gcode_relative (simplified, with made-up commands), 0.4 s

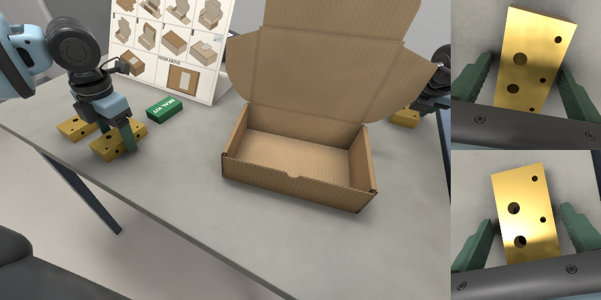R 824 -270 23, 55 -9 -83, -16 -99 0, 77. L 479 379 19, -1 0 -100, -24 -97 0, 77. Base. Head 19 47. Camera 215 26 370, 64 22 -73, 32 -95 0

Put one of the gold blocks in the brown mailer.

T1 G91 G1 X-0.1 Y0.0 Z-0.1 A0.0 B0.0 C0.0 S36.5
T2 G91 G1 X-0.2 Y-0.1 Z-0.2 A0.0 B0.0 C0.0 S36.9
